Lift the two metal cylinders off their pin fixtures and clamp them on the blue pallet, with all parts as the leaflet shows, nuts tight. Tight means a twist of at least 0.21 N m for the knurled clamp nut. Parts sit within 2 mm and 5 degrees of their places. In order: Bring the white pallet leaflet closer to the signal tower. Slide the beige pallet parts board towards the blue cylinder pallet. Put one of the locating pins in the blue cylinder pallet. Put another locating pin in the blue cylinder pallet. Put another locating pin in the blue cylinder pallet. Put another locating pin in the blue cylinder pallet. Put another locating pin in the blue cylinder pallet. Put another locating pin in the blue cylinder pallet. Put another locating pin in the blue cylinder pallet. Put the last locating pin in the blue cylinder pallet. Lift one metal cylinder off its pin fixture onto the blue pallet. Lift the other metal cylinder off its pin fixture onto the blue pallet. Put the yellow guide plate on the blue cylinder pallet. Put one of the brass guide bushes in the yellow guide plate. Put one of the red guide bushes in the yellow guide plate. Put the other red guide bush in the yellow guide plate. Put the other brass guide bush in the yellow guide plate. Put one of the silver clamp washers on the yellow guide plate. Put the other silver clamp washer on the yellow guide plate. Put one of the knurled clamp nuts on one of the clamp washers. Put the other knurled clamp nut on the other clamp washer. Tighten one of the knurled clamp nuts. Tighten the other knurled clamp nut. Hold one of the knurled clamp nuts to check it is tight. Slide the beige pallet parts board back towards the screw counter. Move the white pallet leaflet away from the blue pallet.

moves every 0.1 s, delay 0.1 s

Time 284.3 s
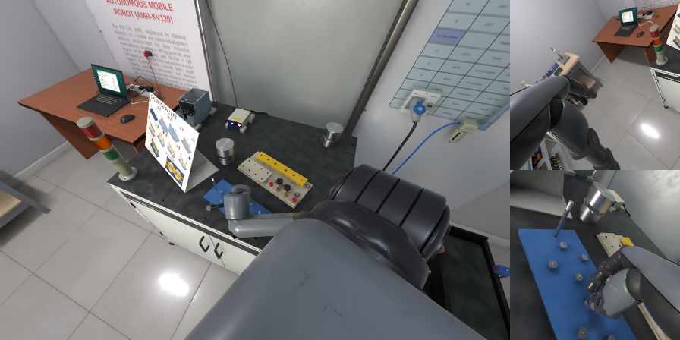C551 R488677350500600503507497600005t517536623i524557625m506557624r486543556e572612301 L367532226501600499573499432096t517513622i529394623m506393625r482393621e409543146 E453551

R501505500
R501504500
R500504500
R500505500
R500505500
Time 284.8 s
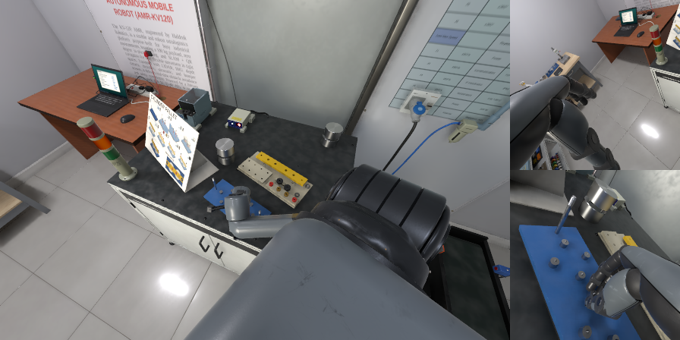C551 R488679351500600503507497600005t516536623i524557625m506557624r486543556e572612301 L367532226501600499573499432096t517513622i529394623m506393625r482393621e409543146 E453551

hold
R500500500
hold
hold
hold
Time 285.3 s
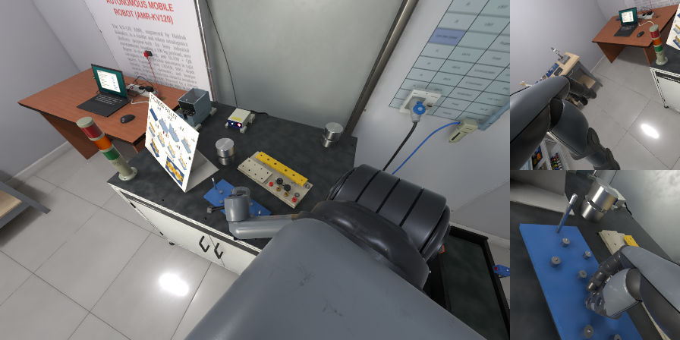C551 R488680350500600503507497600005t516535623i524557624m506556624r486543556e572612301 L367532226501600499573499432096t517513622i529394623m506393625r482393621e409543146 E453551

R501500500
hold
Rt501511497i500495498m500494498
Rt500505499i500498499m500497499
Rt500499500i500501500m500500499
